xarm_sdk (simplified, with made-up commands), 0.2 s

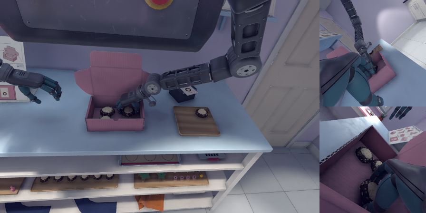R 285 -38 21, 22 1 -98, 10 99 3, 62, tips 14 7 124, 24 83 125, 6 83 125, -10 43 56. L 218 274 153, 13 -32 -94, 6 95 -31, 62, tips 15 -8 125, 21 -86 126, 4 -86 125, -13 -86 122. Base. Camera -376 -10 624, 74 -21 -64, -16 -98 13
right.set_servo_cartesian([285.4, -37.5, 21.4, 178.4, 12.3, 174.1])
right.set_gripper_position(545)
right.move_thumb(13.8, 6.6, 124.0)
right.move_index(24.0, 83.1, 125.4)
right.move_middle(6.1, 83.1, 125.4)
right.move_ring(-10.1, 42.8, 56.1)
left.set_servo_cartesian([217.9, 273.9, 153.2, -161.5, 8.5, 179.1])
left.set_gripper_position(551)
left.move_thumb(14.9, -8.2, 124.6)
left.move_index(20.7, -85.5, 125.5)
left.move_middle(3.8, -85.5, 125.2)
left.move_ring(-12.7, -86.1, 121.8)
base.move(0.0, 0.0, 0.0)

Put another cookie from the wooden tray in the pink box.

right.set_servo_cartesian([286.0, -37.6, 17.6, 178.4, 12.4, 174.0])
right.set_gripper_position(414)
right.move_thumb(14.6, 25.6, 122.4)
right.move_index(23.3, 74.2, 124.6)
right.move_middle(5.6, 73.2, 123.5)
right.move_ring(-10.0, 42.0, 56.7)
left.set_servo_cartesian([218.1, 274.0, 153.4, -161.5, 8.5, 179.1])
left.set_gripper_position(556)
left.move_thumb(15.0, -7.9, 124.6)
left.move_index(20.7, -85.7, 125.5)
left.move_middle(3.8, -85.7, 125.3)
left.move_ring(-12.6, -86.3, 121.8)
base.move(-0.2, -0.2, 0.0)
